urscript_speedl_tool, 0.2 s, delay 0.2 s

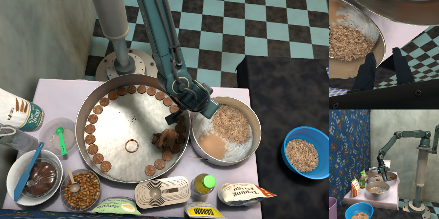R 127 653 287, 27 91 32, -76 0 66, 27. Camera 1262, 2 93 38, 100 -2 0

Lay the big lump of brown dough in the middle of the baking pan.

speedl(in_tool([0.012, -0.001, 0.026, 0.00, 0.00, 0.00]), a=5)
rq_move(191)
